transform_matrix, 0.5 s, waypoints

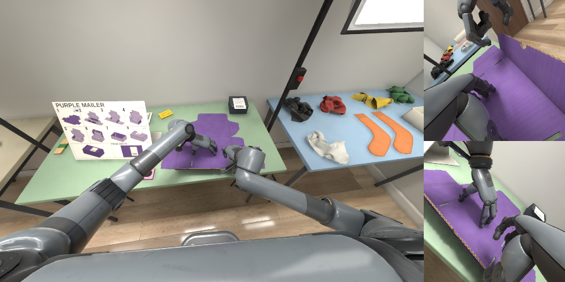R 437 -110 89, 0 -2 -100, 98 18 -1, 34, tips 17 12 111, 27 81 112, 6 44 75, -13 40 67. L 547 7 17, 2 -3 -100, 3 100 -3, 96, tips 17 11 122, 29 -106 123, 6 -107 125, -18 -107 121. Base. Head -4 52. Camera 120 -3 662, 62 -5 -79, -7 -100 0
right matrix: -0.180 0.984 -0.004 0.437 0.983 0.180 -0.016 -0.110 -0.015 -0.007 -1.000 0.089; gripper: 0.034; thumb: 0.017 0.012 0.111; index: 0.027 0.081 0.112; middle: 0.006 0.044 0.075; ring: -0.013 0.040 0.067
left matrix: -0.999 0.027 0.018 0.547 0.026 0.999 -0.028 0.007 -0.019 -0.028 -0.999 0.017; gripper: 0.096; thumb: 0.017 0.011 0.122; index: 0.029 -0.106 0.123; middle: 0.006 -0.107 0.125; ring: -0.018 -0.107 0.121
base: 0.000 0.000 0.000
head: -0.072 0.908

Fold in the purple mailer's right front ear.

right matrix: -0.533 0.845 -0.031 0.383 0.843 0.528 -0.103 -0.178 -0.071 -0.082 -0.994 0.101; gripper: 0.043; thumb: 0.017 0.006 0.119; index: 0.027 0.086 0.121; middle: 0.006 0.043 0.075
left matrix: -1.000 0.020 -0.004 0.545 0.020 0.999 0.034 0.010 0.005 0.034 -0.999 -0.005; gripper: 0.086; thumb: 0.018 0.008 0.122; middle: 0.006 -0.102 0.127
